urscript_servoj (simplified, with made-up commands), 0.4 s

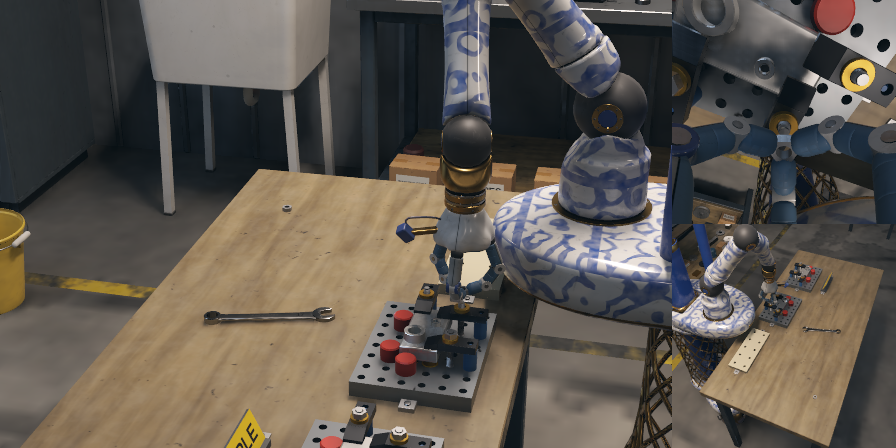R joints 1 33 58 139 -54 35 -163, 247 230 96, 0 -1 -100, -9 -100 1, 12, tips 0 -14 131, 12 7 131, -12 7 131. Torso joints 589. Base. Camera 10 1704 944, 25 -86 -44, -96 -27 -2
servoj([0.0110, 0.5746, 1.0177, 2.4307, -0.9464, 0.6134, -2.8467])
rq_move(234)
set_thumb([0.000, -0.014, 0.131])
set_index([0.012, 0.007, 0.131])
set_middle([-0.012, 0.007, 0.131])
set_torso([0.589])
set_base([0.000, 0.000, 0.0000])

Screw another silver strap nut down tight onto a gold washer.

servoj([-0.0102, 0.6029, 0.9811, 2.4262, -0.9791, 0.5954, -2.8305])
rq_move(255)
set_thumb([0.000, -0.003, 0.124])
set_index([-0.003, -0.001, 0.119])
set_middle([0.004, -0.003, 0.119])
set_base([0.000, 0.000, -0.0001])
